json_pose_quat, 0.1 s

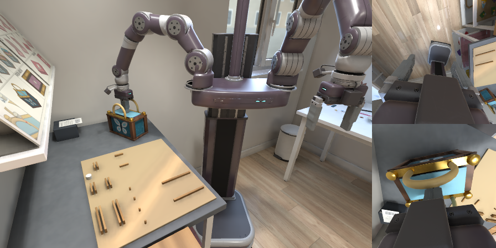R -96 -580 143, 1 1 -100, 53 85 1, 5. L 425 163 325, 0 0 -100, 0 -100 0, 94. Base. Camera 923 -259 578, -89 2 -45, 1 100 1
{"right": {"position": [-0.096, -0.580, 0.143], "rotation": [0.004, 0.276, 0.961, 0.005], "gripper": 0.005}, "left": {"position": [0.425, 0.163, 0.325], "rotation": [0.001, -1.000, 0.000, 0.000], "gripper": 0.094}, "base": [0.000, 0.000, 0.000]}

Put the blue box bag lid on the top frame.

{"right": {"position": [-0.095, -0.580, 0.139], "gripper": 0.000}, "left": {"rotation": [0.000, -1.000, 0.000, 0.001]}}
